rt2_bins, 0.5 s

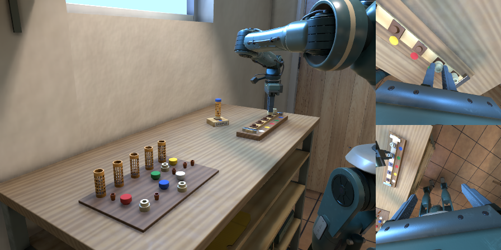R 399 -120 377, 0 0 -100, 0 -100 0, 110. L 562 152 74, 0 -1 -100, 98 -18 1, 18. Base. Camera -690 648 392, 95 -9 -29, -10 -100 0

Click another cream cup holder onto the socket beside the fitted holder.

0 128 128 128 128 128 128 0 128 128 113 128 128 128 220 128 128 128
